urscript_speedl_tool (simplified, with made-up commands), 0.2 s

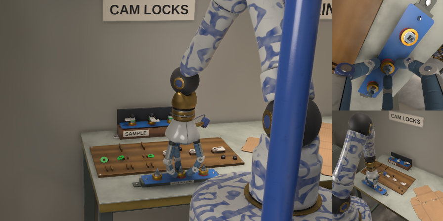R 60 595 1210, 0 100 0, 27 0 -96, 31, tips 0 -24 146, 20 12 146, -21 12 146. Base. Camera 621, 1 33 94, 100 -3 0

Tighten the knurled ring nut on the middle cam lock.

speedl(in_tool([0.005, 0.000, 0.011, 0.00, 0.00, -1.03]), a=5)
rq_move(209)
set_thumb([0.000, -0.006, 0.014])
set_index([0.011, 0.008, 0.018])
set_middle([-0.016, 0.008, 0.018])
set_base([0.000, 0.000, 0.00])
